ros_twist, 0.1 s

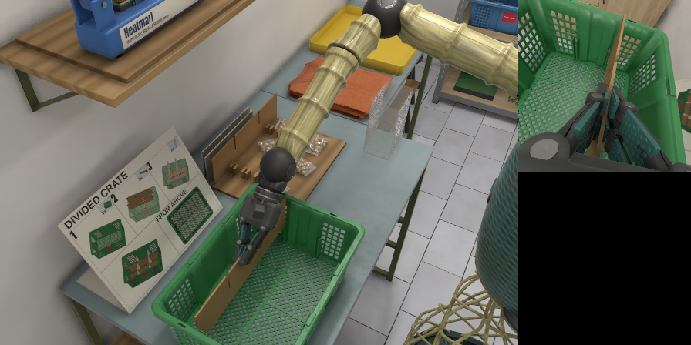R 644 325 171, -1 71 -70, 100 1 0, 3. Camera 233 889 1134, 39 -60 -70, -85 -52 -2

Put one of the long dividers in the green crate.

twist: {linear: {x: 0.001, y: 0.001, z: -0.126}, angular: {x: 0.00, y: 0.00, z: 0.00}}
gripper: {position: 0.000}
